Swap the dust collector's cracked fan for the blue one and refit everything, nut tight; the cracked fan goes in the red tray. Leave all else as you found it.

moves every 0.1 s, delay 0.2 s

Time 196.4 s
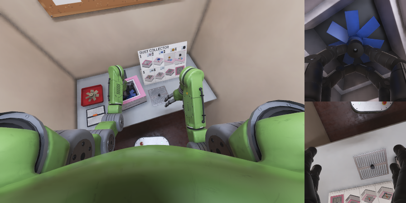C566 R537651318500600500400500495126t518426647i518574647m482574647r482426647e547616246 L441690359500600500469500405022t518519646i518481646m482495641r482506642e445636283

L507499505501560500500
L509499503500561500500
L509499501500561500500
L509499499500561500500
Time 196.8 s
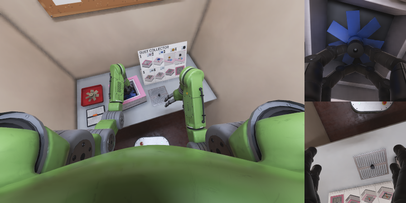C566 R537651318500600500400500495126t518426647i518574647m482574647r482426647e547616246 L443690361500600500408500461022t518519646i518481646m482495641r482506642e446634285

L509499497500560500500
L508499495500560500500
L507499493500560500500
L506499492500560500500
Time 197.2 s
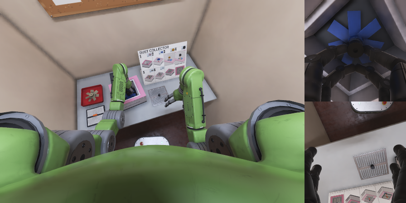C566 R537651318500600500400500495126t518426647i518574647m482574647r482426647e546616246 L447690361500600500411500545022t518519646i518481646m482495641r482506642e447634284

L504499491500560500500
L502499490500561500500
L500499490500561500500
L498499490500560500500
